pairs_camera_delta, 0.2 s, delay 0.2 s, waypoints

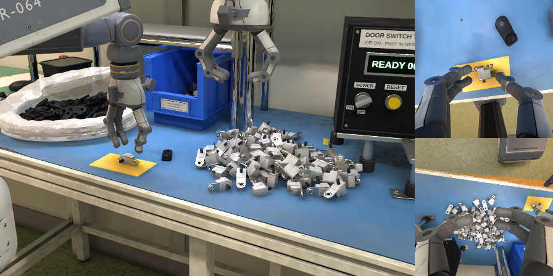R 50 -94 776, -1 94 35, -95 -12 29, 34, tips 0 -26 129, 12 25 130, -12 25 130. L -170 10 1004, 0 93 36, 76 24 -60, 41, tips 0 30 146, 12 -29 147, -12 -29 147. Camera 414, 1 -94 -35

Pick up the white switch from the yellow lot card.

R: position x=+0 y=+0 z=+0 grip=-1 thumb thumb_x=+0 thumb_y=+1 thumb_z=+0 index index_x=+0 index_y=+0 index_z=+0 middle middle_x=+0 middle_y=+0 middle_z=+0 | L: position x=+1 y=+17 z=+7 rotation rx=+0.1 ry=+0.2 rz=+0.2 grip=+1 thumb thumb_x=+0 thumb_y=+0 thumb_z=+0 index index_x=+0 index_y=+0 index_z=+0 middle middle_x=+0 middle_y=+0 middle_z=+0
